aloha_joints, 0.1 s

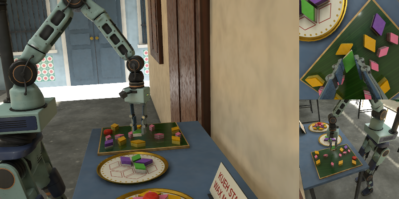R joints -15 35 -16 112 15 35 108, 480 10 79, -1 -1 -100, -87 49 0, 32. Torso joints 429. Base. Camera 489 -1303 524, 3 97 -24, 100 -5 -5
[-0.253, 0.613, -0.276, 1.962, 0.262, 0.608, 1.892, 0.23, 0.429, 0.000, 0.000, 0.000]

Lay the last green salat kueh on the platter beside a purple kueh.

[-0.154, 0.591, -0.300, 2.011, 0.280, 0.588, 1.829, 0.22, 0.429, 0.000, 0.000, 0.000]
